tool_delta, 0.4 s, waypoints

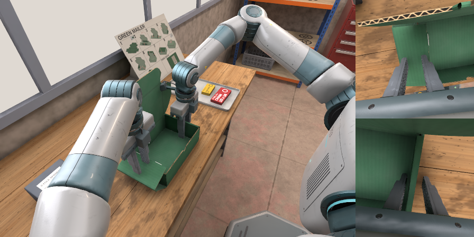R 23 592 587, 0 100 -1, 50 1 87, 34. L -112 514 372, 3 100 5, 51 -6 86, 30. Base. Camera 606, 0 66 75, 100 0 0

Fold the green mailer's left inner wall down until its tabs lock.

R500500506499500501501 L501479505474500500532 B500500500
